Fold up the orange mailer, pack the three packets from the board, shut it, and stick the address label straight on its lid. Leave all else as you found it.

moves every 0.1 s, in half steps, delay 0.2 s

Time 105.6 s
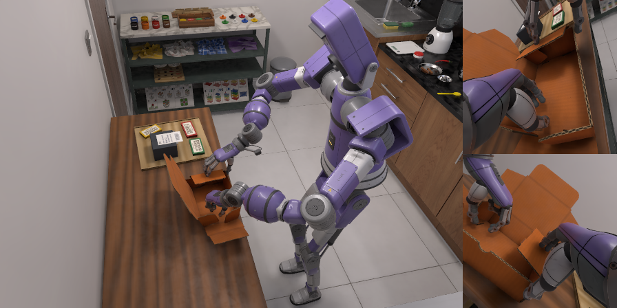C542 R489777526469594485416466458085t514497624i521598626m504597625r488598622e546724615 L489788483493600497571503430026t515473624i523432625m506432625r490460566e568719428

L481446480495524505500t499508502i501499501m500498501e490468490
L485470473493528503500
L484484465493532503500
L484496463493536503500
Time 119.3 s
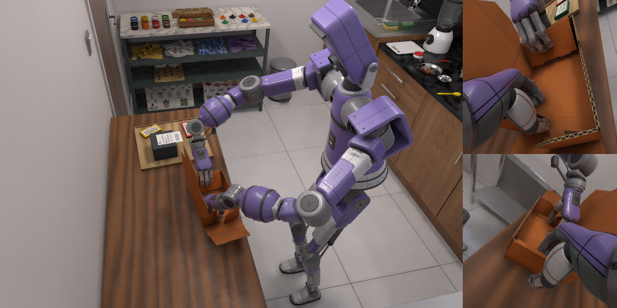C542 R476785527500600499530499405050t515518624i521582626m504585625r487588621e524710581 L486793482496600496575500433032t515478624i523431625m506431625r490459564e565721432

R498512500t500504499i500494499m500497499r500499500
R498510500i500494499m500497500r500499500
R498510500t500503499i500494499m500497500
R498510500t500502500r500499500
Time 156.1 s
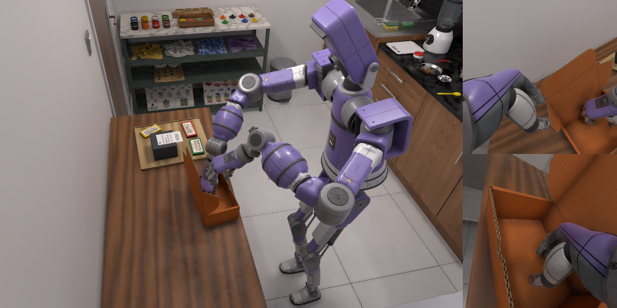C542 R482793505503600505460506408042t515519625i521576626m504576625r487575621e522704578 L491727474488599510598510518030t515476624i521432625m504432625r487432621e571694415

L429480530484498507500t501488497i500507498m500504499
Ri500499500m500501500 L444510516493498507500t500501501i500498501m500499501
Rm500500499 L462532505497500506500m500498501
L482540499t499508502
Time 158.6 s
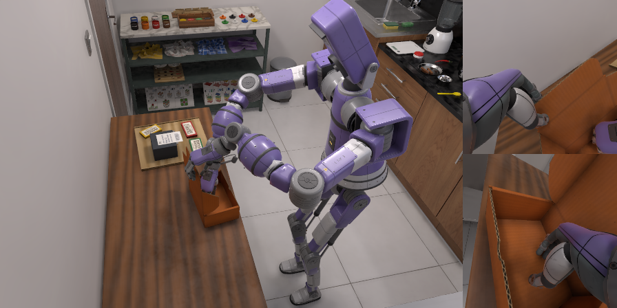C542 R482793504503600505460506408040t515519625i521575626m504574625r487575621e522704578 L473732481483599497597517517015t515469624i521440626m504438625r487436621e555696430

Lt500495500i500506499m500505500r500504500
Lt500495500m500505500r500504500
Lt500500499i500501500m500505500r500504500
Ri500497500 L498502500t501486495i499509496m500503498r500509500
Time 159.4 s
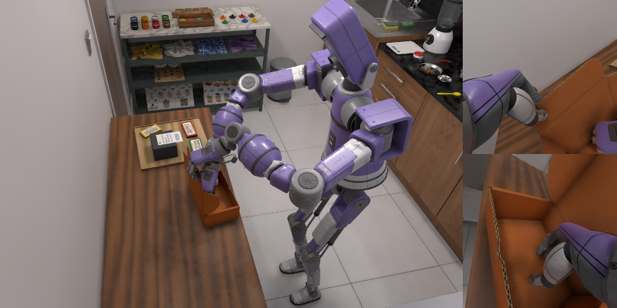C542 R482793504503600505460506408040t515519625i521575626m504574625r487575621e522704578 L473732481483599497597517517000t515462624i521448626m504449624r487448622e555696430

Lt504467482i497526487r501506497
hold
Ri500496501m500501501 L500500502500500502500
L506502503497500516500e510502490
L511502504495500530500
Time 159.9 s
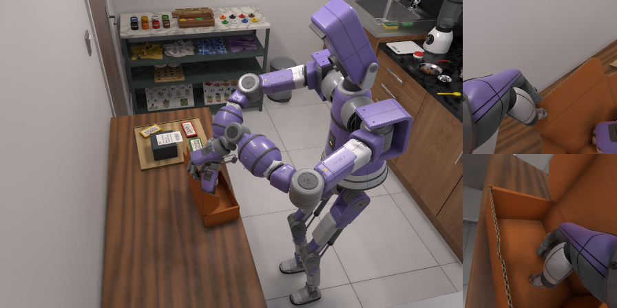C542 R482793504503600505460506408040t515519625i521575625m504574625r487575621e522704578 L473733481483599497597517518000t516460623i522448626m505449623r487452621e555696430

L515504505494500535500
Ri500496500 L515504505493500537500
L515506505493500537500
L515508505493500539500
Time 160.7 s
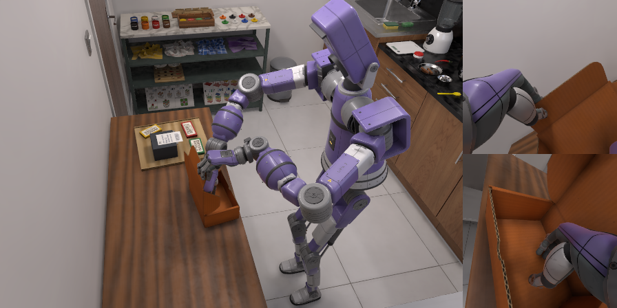C542 R482793504503600505460506408040t515519625i521575625m504574625r487575621e522704578 L478733483440579489578561514000t516461623i522448626m505449623r487452621e563706425

L525526509493500539500
L525534509495500538500t504466482i497526486m500507497r502506497
L523542508495500540500
L517550505493500539500
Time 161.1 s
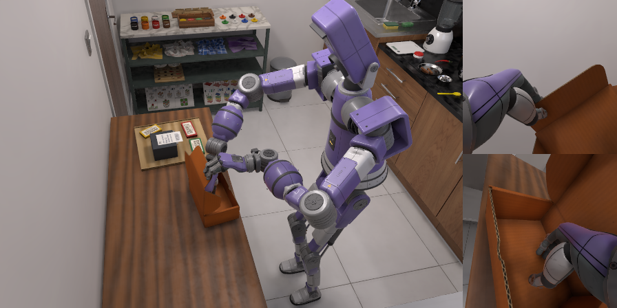C542 R482793504502600505460506408040t515519625i521575626m504574625r487575621e522704578 L482735484421559486558581510000t516460623i522448626m505449623r487451621e567714426

L509554504493500537500e507546528
L502554500494500535500e500540535
L496552499494500535500e499538540
L494548499496500534500e498536542
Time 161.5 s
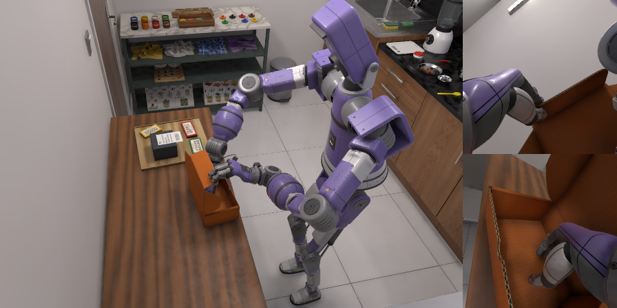C542 R482793504502600505460505408040t515519625i521575626m504574625r487575621e522705578 L486742486407533483533594506000t515461624i521449626m505449624r487450622e570724430

Ri500495499 L496536499498500520500
L496526499
hold
hold
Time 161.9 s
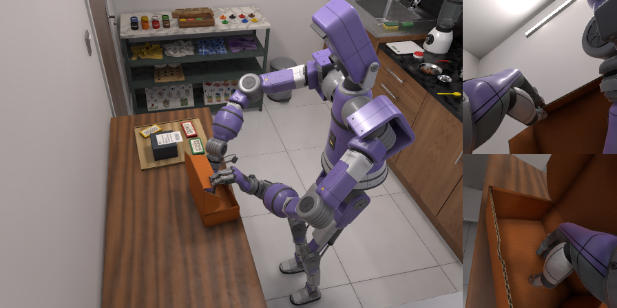C542 R482793504502600505460505408040t515519625i521575625m504574625r487575621e522705578 L486746486402511482511599502000t515461624i521449626m505447624r487448622e569730438

Ri500494500 L496520497t504473488i498519491m500507497r502508496
L496522497502502490500t501491497i499507498m500502499r501503499
L498522498t500501500i500499500m500499500r500499500
L498520500t500501500
L498516500503500492500t500501499i500497500m500500499r500500499
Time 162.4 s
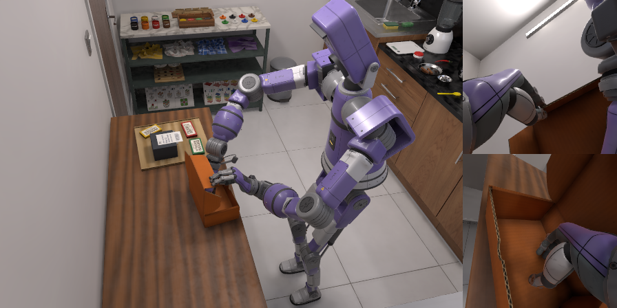C542 R482793504502600505460505408040t515519625i521575625m504574625r487575621e522705578 L486747486402511482511599502000t515461624i521447626m505446625r487447622e569731438

L498514498t500501499i500498499m500499499r500499499
L500514498t500503499i500493499m500496499r500496499
L500514498t501508500i500489498m500491500r500490499
L500512498501500496500t501506501i500487498m500491500r500490498
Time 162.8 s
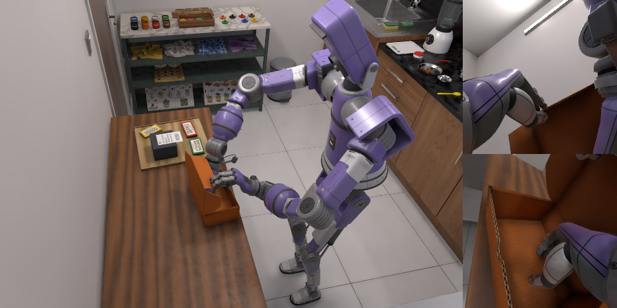C542 R482793504502600505460506408040t515519625i521574625m504574625r487575621e522704578 L487749486403514483514599503007t514465624i521444627m505443625r487443623e570731438

L498510498i500491497m499493500r501493498
L498510498499498496500t500500501i500498498
L500510498499498496500t500499500i500504501
Li500505502m500503500r501502500
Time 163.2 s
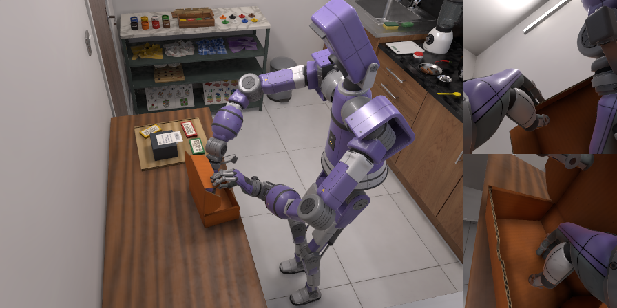C542 R482793504502600505460506408040t515519625i521574625m504574625r487575621e522704578 L488750486403515484515599503026t515472624i521431624m504431625r487431621e570732438

Li500506501m500504499r501503500
Li500506500m500505499r500504500
Li499506500m500505499r500503500
Rm500502500 L494506497501498496500r499503501
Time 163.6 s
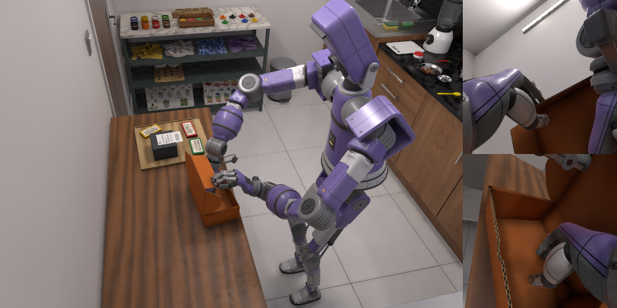C542 R482793504502600505460506408040t515519625i521574625m504574625r487575621e522704578 L488751486403516483516599503025t515471624i521432626m504430626r488432621e571732437

L491512496502498490500i499505499m500504500
L487520494501498482500
L481524490502500478500i500504498
L477522490504500478500
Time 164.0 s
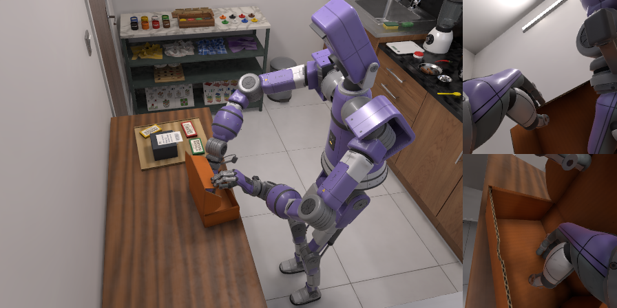C542 R482793504502600505460506408040t515519625i521574625m504575625r487575621e522704578 L488751486403517483517598504022t515470624i521435626m504433625r488434622e571732437

Rm500500501 L476522489504498478500i501501499m500506498
L476520489502498480500i500497501
Ri499494500 L481516492501500486500i500497501m500507498
L491510494501500492500i500497501
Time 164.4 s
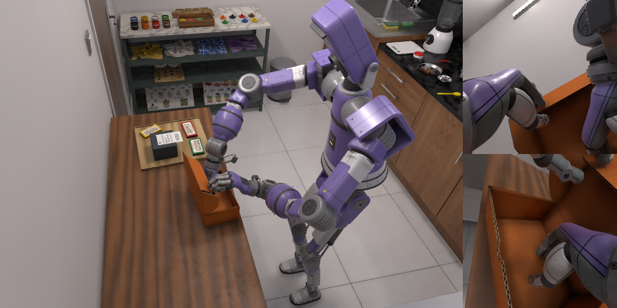C542 R482793504502600505460506408041t515519625i521574625m504575625r487575621e522704578 L485755485406530484530595506020t515470624i521439624m504432626r487435622e571731436

L514500503502498488500e502490488
Rm500499500 L537490509504498480500m501503499e509486475
Ri500495500 L551480509503500470500e515480464
L552478507505504464500m501501500e518476459
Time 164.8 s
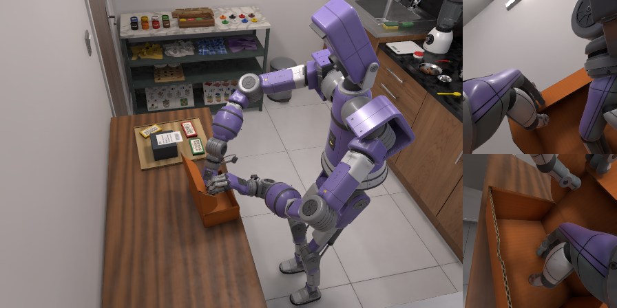C542 R482793504502600505460506408040t515519625i521574626m504575626r487575621e522704578 L483757484409537484537593507019t515470624i521436625m504436625r487435622e571729434

L548474505505506462500m500499500e515470460
L547476500505506462500m500498501e515466462
L537478497505506462500m499498501e510462465
Ri500496499 L525484494503508462500
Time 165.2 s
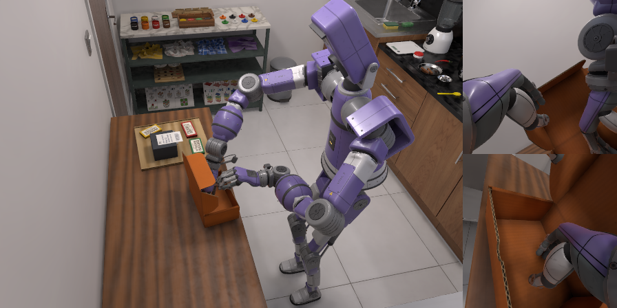C542 R482793504502600505460506408040t515519625i521574626m504574625r487575621e522704578 L496753486421560488559580509019t515471624i521436626m505438624r487435622e574724426

L520488491503510460500m500499500
L520490489503508462500m500499500
Rm500501500 L518490489503508462500
L518490489503508462500
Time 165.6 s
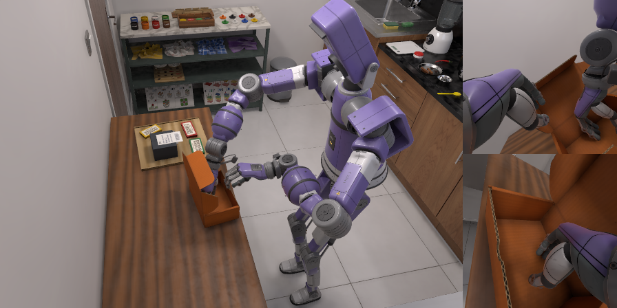C542 R482793504503600505460506408040t515519625i521574625m504574625r487575621e522704578 L503749486440579493579561507020t515471624i521436626m504436625r487435622e576716419

L518490489503510462500e500448478
L518490489503510462500
L511494494501506472500
hold
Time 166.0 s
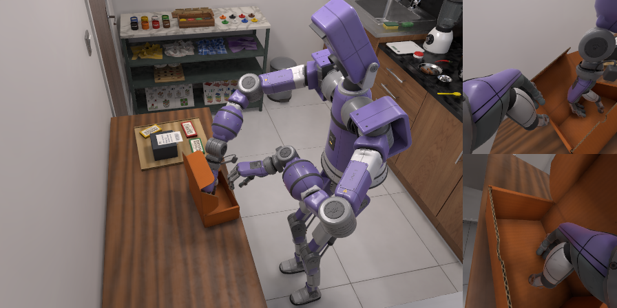C542 R482793504502600505460506408040t515519625i521574625m504574625r487575621e522704578 L508748484460591498591540504020t515471624i521436626m504436625r487435622e577707414

hold
hold
R509480526507502497500t500496500i500501501m500506501r500504500 L489516506499510494500t500505500i500496500m500496500r500495500
R511440543507506497500t500490500i500508501m500513501r500510500 L479530512498518487500t500510500i500490500m500490500r500490500
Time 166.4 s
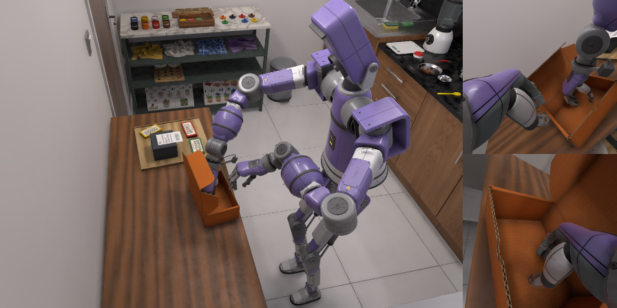C542 R482793504503600505460506408040t515519625i521574625m504574625r487575621e522704578 L511747483474597500597526500020t515471624i521436626m504436625r487435622e577703413

R505404542502510500500i500511501m500511500r500509500e494416556 L475534516497522485500
R509400542502510498500i500508500m500505500e502418557 L477536516497522485500
R511420541499516496500m500500499e508438556 L477536516497522485500
R509442542495522495500 L475540516497524485500
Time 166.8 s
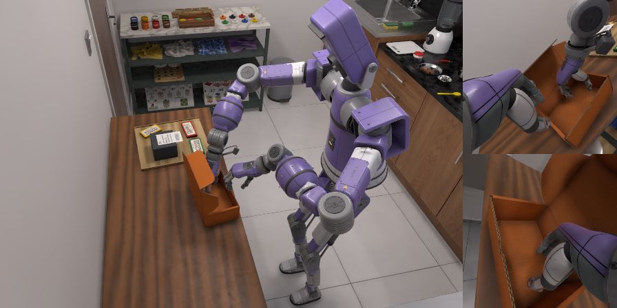C542 R483782511503600507457508410056t514512625i521581626m504585626r487583621e521694586 L507752485481598501598519490036t515478624i521427626m504427625r487427622e575702414

R507466542491528494500 L473538515495522485500
R507476540489532496500 L473536515495522485500
R507482538489534496500 L475536516497522485500
R507484538489536494500 L475538516497522485500
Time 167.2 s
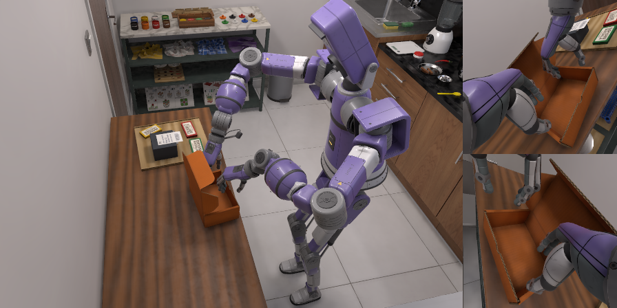C542 R485769519506600503444506417060t515509625i521584626m504585625r487585621e523685598 L503759488492600500596508473040t515480624i521426626m504426625r487425622e570702417

R505486538489536494500 L475536514497522485500
R503488539487534494500 L475538514497522485500e468494533
R492490541485532493500 L475546514498516491500e472504533
R481492547483532493500 L475560512499508496500
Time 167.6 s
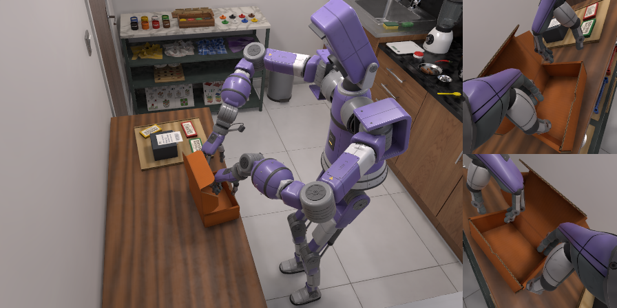C542 R486765527509599492425501434060t515509625i521584626m504585625r487585621e528685609 L498767491503600497591496458040t515480624i521426626m504426625r487425622e563701423

R466498555481528490500 L478572510
R450502562478528488500e519500528 L476574508
R444504561476526487500e513498517 L479568506500500500500
R441506554477524490500e508504510 L485562503
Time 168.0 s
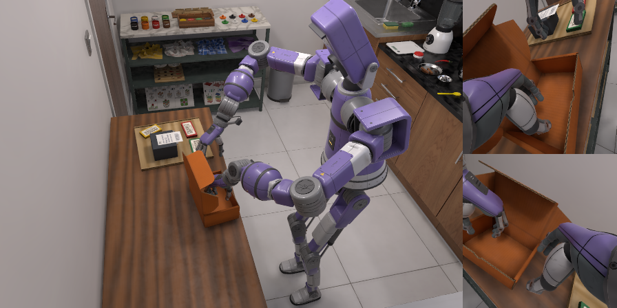C542 R482763536511597478412499453060t515509625i521584626m504585625r487585621e534687618 L493778493508600496587491451040t515480624i521426626m504426625r487425622e558705431

R429506530482520497500e492510488 L491546502
R419512499489514504500e474520463 L500536502
R407508473492510509500e462528442 L498526500
R413510464496506509500e463532434 L500522498
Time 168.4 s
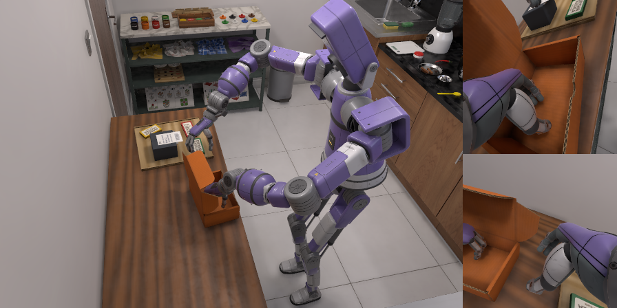C542 R470763546512591461405499468060t515509625i521584626m504585625r487585621e535688620 L489791495508600496587491451040t515480624i521426626m504426625r487425622e556711437

R446512474499504508500 L503520496
R476504487
Li500496501m500498501
Li500495501
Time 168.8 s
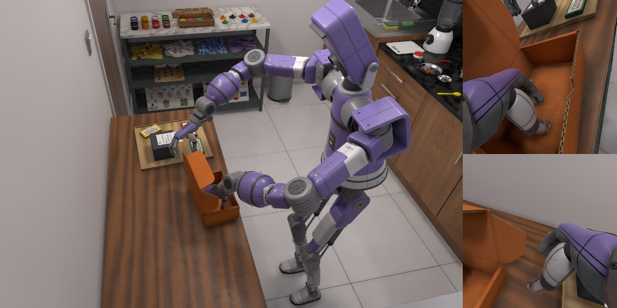C542 R453765540505590457404493473060t515509625i521584626m504585625r487585621e529693608 L488793495506600497587493451038t515480624i521428625m504427625r487425622e556713438

hold
Li500494501m500497501
R496500501
R494498501 Li500493502m500496502
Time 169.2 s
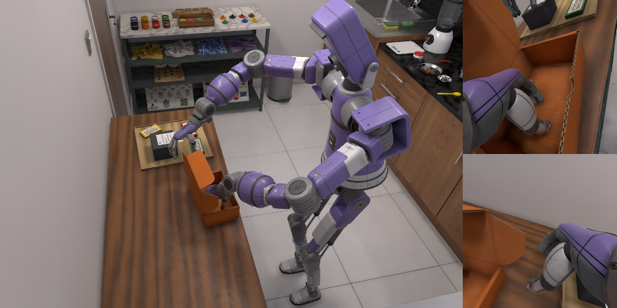C542 R453765540504590457404492474060t515509625i521584626m504585625r487585621e528694608 L488793495506600497587493451038t515480624i521429625m504427625r487425622e556713438

L505518497i500493502
Li500492502
hold
Li500491501m500496501
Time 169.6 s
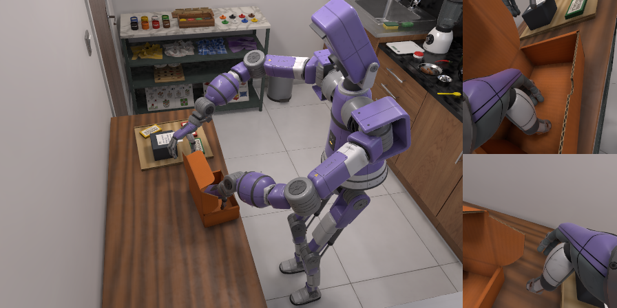C542 R452765540504590457404492474060t515509625i521584626m504585625r487585621e528694608 L488793495506600497587494451038t515480624i521428625m504427625r487425622e556713437

R508502481 Li500490501m500495501
R527502450
R543504443 Li500489502m500495502
R552504469
R555504498 Li500489501m500495502
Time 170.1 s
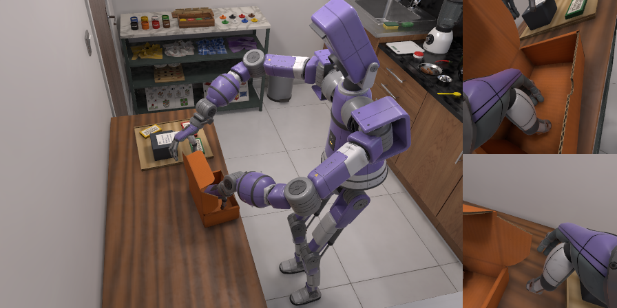C542 R455765536504590457404492474060t515509625i521584626m504585625r487585621e527691606 L488793495506600497587493451038t515480624i521428625m504427625r487425622e556713437

R558500507 Li499488501
R557502498
R555504486 Li500487501
R552504473i501496500
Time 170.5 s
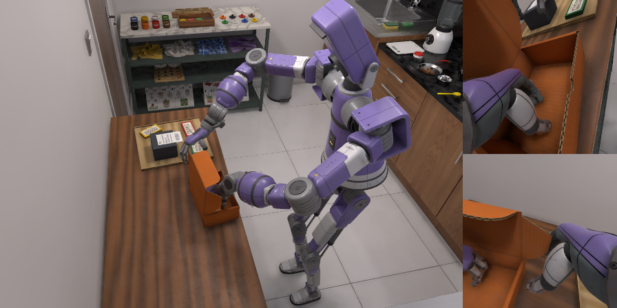C542 R467765533504590457404492474061t515509625i521586626m504585625r487585621e531694613 L488793495506600497587493451039t515480624i521428625m504426625r487425622e556713437

R542504459e499514494 Li500486501m500494502
R528504448i501495499
R515502440i501494499 Li500486501
R508502447 Li500485501
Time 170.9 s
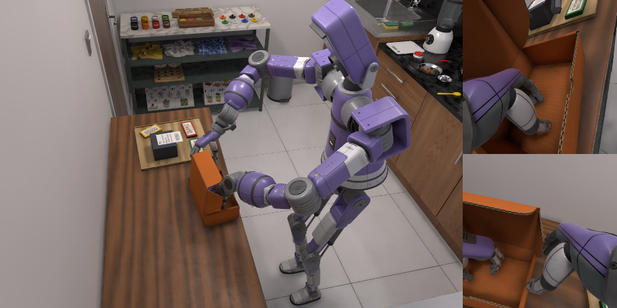C542 R478766528503590457404492475062t515509625i520587626m504585625r487585621e534698616 L489793495506600497587493451039t515480624i521428625m504426625r487425622e556713437

R500502467i502498500
R493500503
R485498540 Li500485501
R474496562i501502501
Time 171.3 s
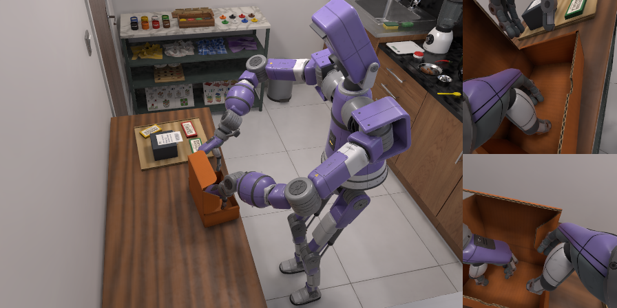C542 R480766519504590457404492474059t515509625i521581625m504585625r487585621e531701611 L489793495506600497587493451040t515481624i521427625m504426625r487425622e556713437

R462496564i500503501
R466484561506496501500e504456521
R488458557514492503500i499501500e509438528 Li500490500
R506448546515490505500i499501500 Li499492500
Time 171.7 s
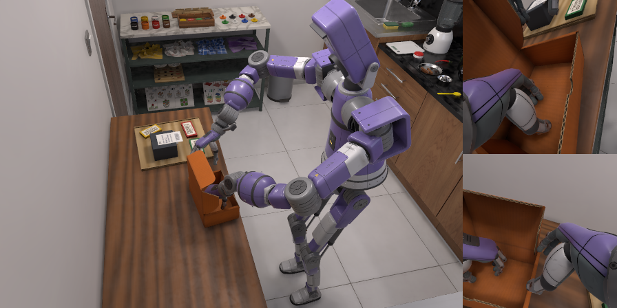C542 R476765529504590457404492474060t515509625i522583625m504585625r487585621e534697616 L489793495506600497587494451042t515481624i521423626m504425626r487425622e556713437

R508468524 Li499494500m500496501
Li499496501
Li499497501
Li499498501
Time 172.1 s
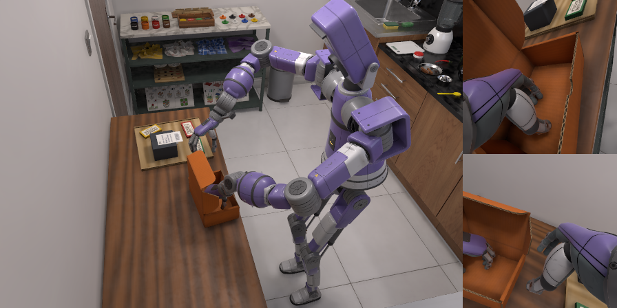C542 R475757539503593465406491468060t515509625i521584626m504585625r487585621e536688621 L489793495506600498587494451044t515481624i521420626m504424626r487425622e556713437

Li499499500
R495502503502500500500t500497500i500503500m500502501r500503500 L507516493i499500500m500498500
R477506526508502499500t500494500i500506500m500505501r500506500 L511484494
R455512555514504501500m500505500 L517442497495496495500i499502500
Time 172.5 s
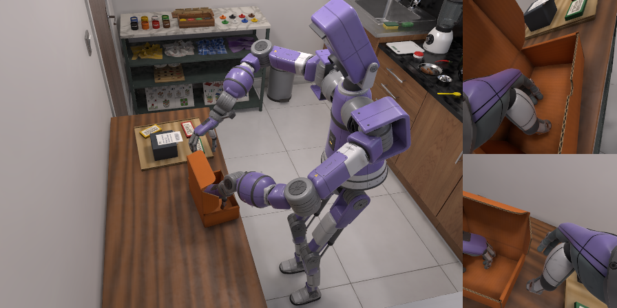C542 R475757539504593465406492468061t515509625i521584626m504585625r487585621e536688621 L488793495505600498587494451043t515481624i521421626m504424626r487425622e556713437

R454514575518504501500 L520406500i500504500m500502500e504448466
R468518584520504502500 L529398499498496498500i501505500m500503500e509444463
R484520587520506502500 L545416486500496498500e523454453
R492526590522506500500 L560432470502498500500e541464440
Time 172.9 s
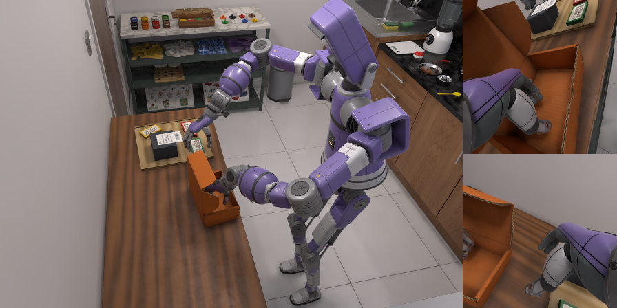C542 R468759548503596473405494469071t514504625i521590626m504590625r487590621e536686621 L491782495507600496588492452044t515481624i520422626m504423626r487425622e557707432

R498524589520504500500 L573454454e557472433
R500522589520504502500 L579468443502500500500e569478431
R502526592520506502500 L576480431502500500500e580480431
R499524585520506502500 L563486422502500502500e586478439
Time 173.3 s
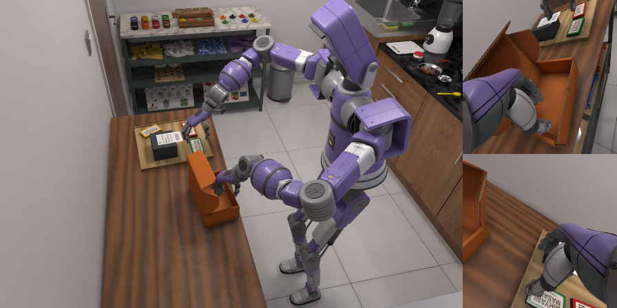C542 R465763567501599487404497472072t514503625i521590626m504590625r487591621e540684625 L503767489506600497588493454040t515481624i521426626m504425626r487425622e565699421

R499516559 L553490410
R500506520506500499500 L545492409502502500500
R501506504502500498500 L542496404502502500500
L540494404
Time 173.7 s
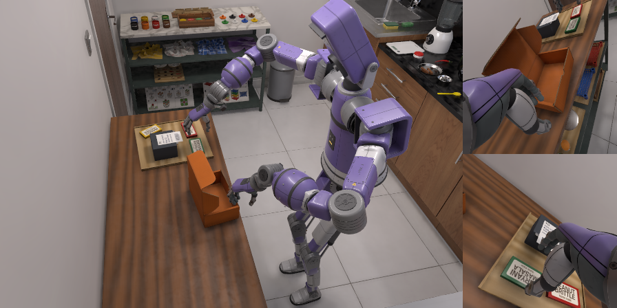C542 R465767584499600499403499475072t514503625i521590626m504590625r487591621e544685629 L516763474504600497589495454040t515481624i521426626m504425626r487425622e583695408

L540492406502500502500
L540492404502500502500
R500500498 L540494404
L540494404502502502500
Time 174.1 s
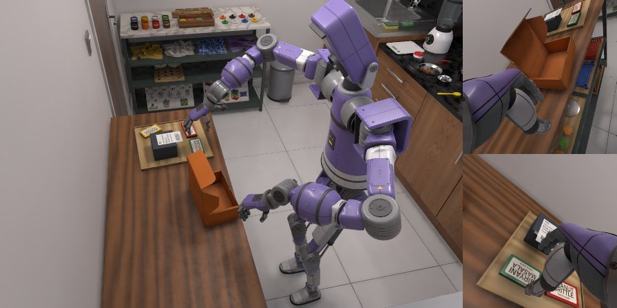C542 R465768585500600500403500475072t514503625i521590626m504590625r487591621e543685629 L525761454503600499588497453040t515481624i521426626m504425626r487425622e603690401

L540494404
L537494409500500502500
L525496440
L511498476500500500500
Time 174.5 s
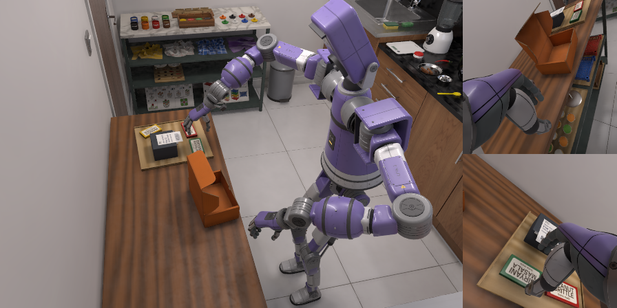C542 R465768585500600500403500475072t514503625i521590626m504590625r487591621e543685629 L534760434501600500588500453040t515481624i521426626m504425626r487425622e620687399

hold
hold
hold
hold
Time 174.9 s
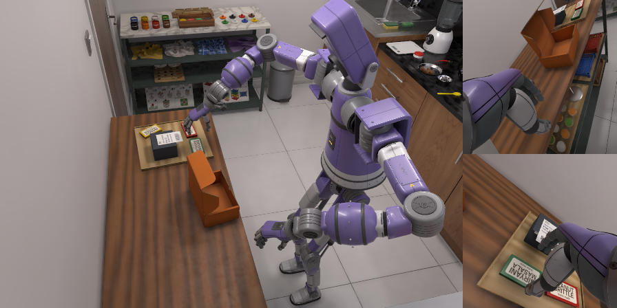C542 R465768585500600500403500475072t514503625i521590626m504590625r487591621e543685629 L537759426500600500588500453040t515481624i521426626m504425626r487425622e625685400

hold
R502502500 L502502498
hold
hold
hold
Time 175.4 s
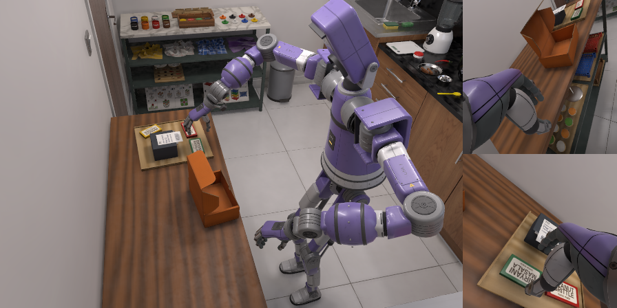C542 R465768585500600500403500475072t514503625i521590626m504590625r487591621e543685629 L537759426500600500588500453040t515481624i521426626m504425626r487425622e625685400

R500498500 L500498500
R500496500e501500504 Le502504500
R500496500e501506508 L500496502e504510499
Re501516514 L500498502e506518499
Re505522517 Le510522500
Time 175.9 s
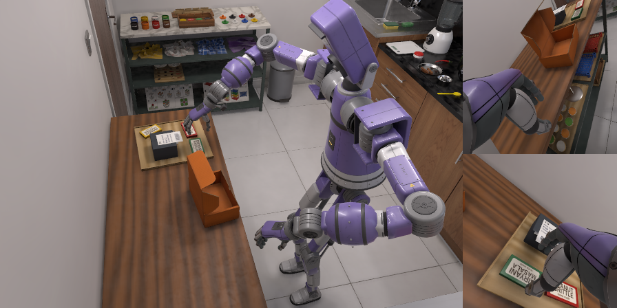C542 R466767585500600500403500475072t514503625i521590626m504590625r487591621e544685629 L537759426500600500588500453040t515481624i521426626m504425626r487425622e625685400

R500496500e507528520 Le510526500
Re509532520 Le512530502
Re507538518 Le512536502
Re509540516 Le511536504
